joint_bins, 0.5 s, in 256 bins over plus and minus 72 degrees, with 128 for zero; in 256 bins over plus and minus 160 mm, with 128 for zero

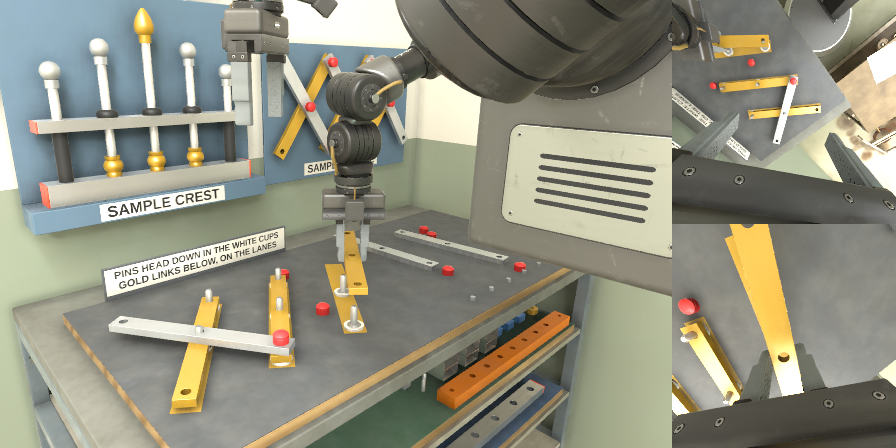R joints 93 13 -116 92 -65 2 32, 522 -122 103, 0 0 -100, -69 -73 0, 30. L joints 139 9 -130 108 -47 37 -142, 483 109 377, 0 0 -100, -54 84 0, 110. Torso joints 876. Camera -56 524 433, 66 -69 -30, -72 -70 1

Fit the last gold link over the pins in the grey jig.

125 124 126 119 131 129 118 2 128 128 128 128 128 128 128 255 128
